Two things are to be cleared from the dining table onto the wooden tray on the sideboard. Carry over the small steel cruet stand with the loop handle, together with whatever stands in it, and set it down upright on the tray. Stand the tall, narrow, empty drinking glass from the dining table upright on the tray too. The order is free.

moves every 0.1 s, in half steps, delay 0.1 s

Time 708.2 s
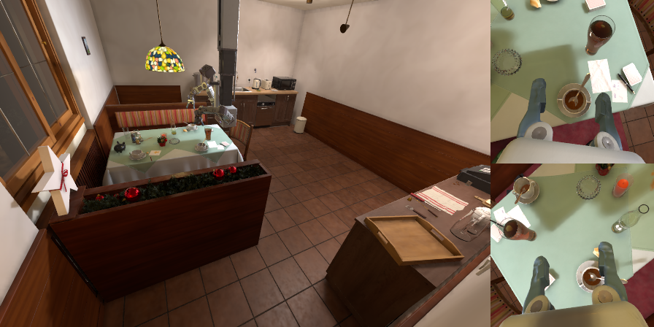C533 R351680813495581442400497505072e401610824 L395689716490580560599513499072e460633666

hold
B503501500
B510505500
B520510500
B529515500
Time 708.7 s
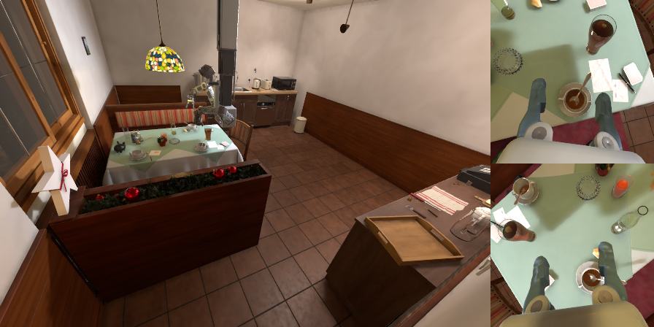C533 R349680811495581442400497505072e399610822 L393689715490580560599513499072e458633664

B538519500
B545523500
B551526500
B556528500
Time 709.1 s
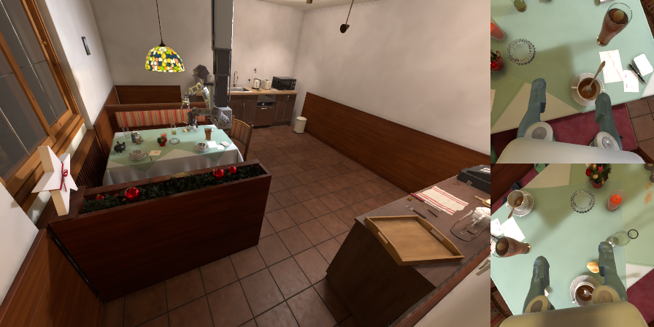C533 R337680796495581442400497505072e388610809 L381689699490580560599513499072e447633651

B559529500
B559529500
B558529500
B556528500
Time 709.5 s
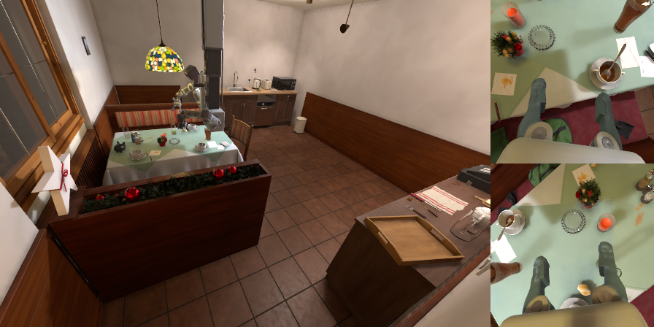C533 R319680773495581442400497505072e370610787 L362689677490580560599513499072e430633629

B552526500
B546523500
B538519500
B530515500
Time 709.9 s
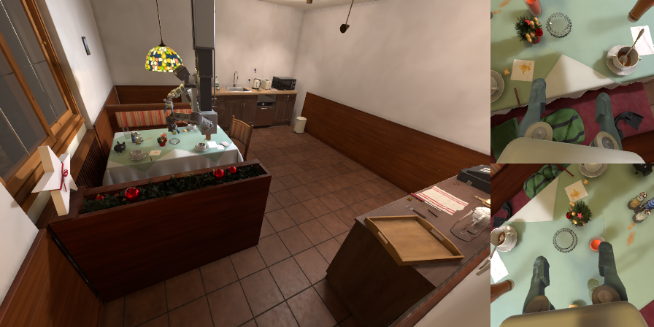C533 R303680754495581442400497505072e354610767 L347689657490580560599513499072e413633609

B521511500
B512506500
B506502499
B509501493
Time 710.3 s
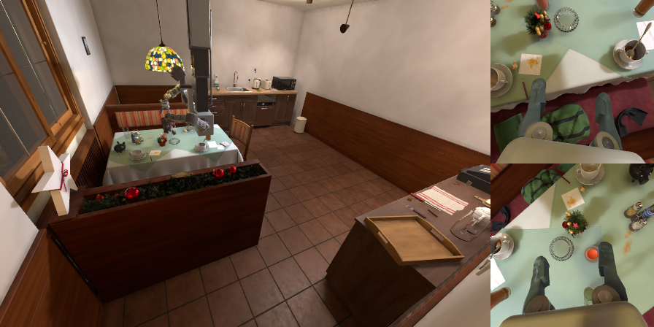C533 R297680747495581442400497505072e347610758 L341689650490580560599513499072e406633600

B519503485
B532505477
B543507470
B551507463
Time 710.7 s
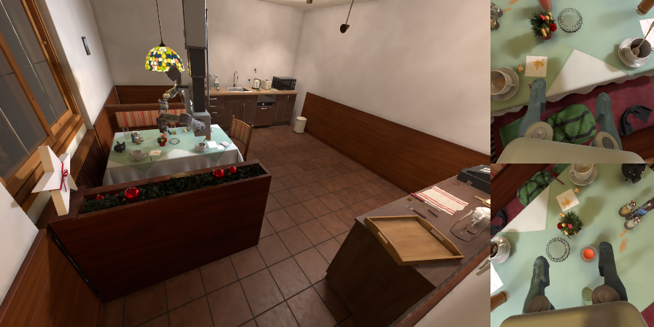C533 R291680748492581442401497510072e343610756 L330689649493580560599513494072e395633596

B557508459
B562508456
B565508453
B565508453
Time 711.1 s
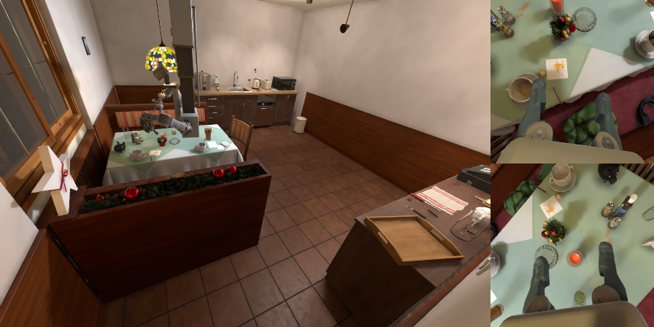C533 R275680749485581444403497523072e328610751 L301689646501580560597513481072e360633586

B563508454
B559508457
B553507461
B545506467
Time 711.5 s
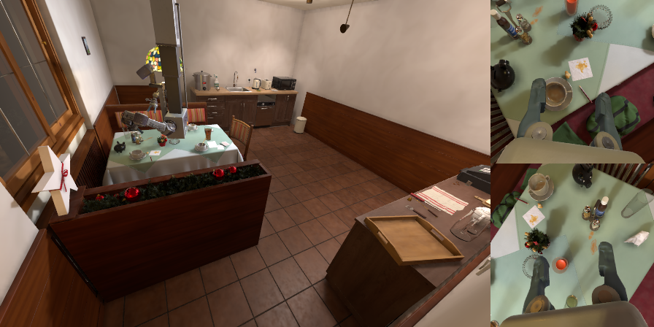C533 R260680752478581446406497534072e310610748 L273689647508580560594513469072e320633579

B536505474
B526504481
B515503489
hold
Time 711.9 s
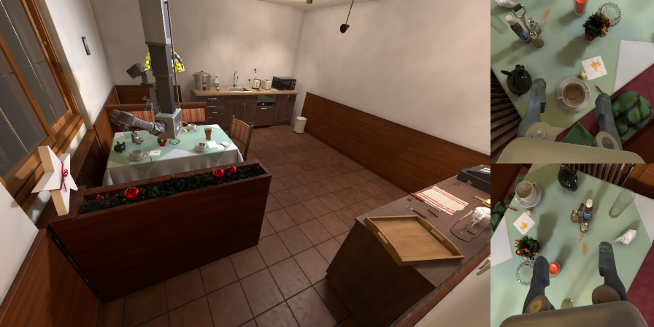C533 R249679756473581448409497542072e300610747 L253689650514580559591513461072e295633578

hold
hold
hold
hold
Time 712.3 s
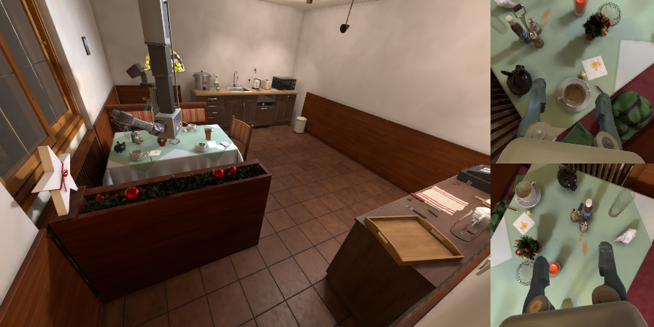C533 R249680756473581448410497543072e299610747 L253689650514580559591513461072e293633578

hold
R482514496498506500500 L492510524502492498488
R458530492496510502500 L480518548504482496500
R432548486494518502500 L468530580506472494500
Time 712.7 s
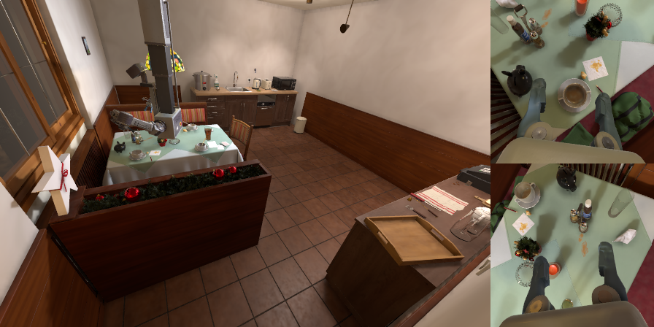C533 R248681755473581448410498544072e299610747 L252690651513579559592513463072e293633578

R414560482492522504500 L461538602508462494500
R404568481492526504500 L457544616510458494500
R400572481492526506500 L453546620512454494500
R398572481492528506500 L453546622512454494500
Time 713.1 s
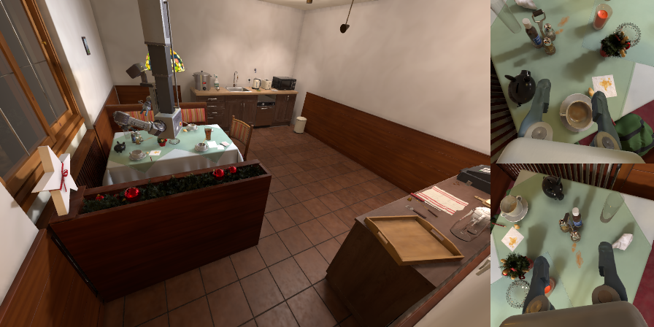C533 R234690753466578448416499554072e291615749 L246696667504577564598510482060e283635585

R398572479492528508500 L453546622514454494500
R396572479492528508500e436558506 L453546624514454494500
R396572481492528508500e436564504 L453548622514454496500
R396572481492528508500 L453546622514454496500
